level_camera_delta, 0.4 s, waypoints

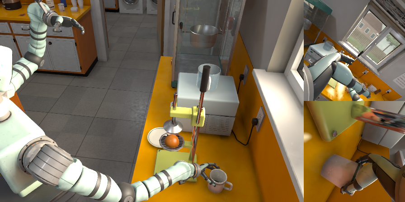R 305 978 651, 79 50 -36, 41 0 91, 69, tips 13 -1 105, 18 80 106, 3 81 105. L -318 342 873, 35 13 -93, -92 -16 -37, 81, tips 13 10 103, 18 -89 104, 3 -89 105. Camera 1962, 0 62 79, 100 0 0

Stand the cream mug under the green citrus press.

R487475498500499500484t503546492i499469498m500483499 L501500500
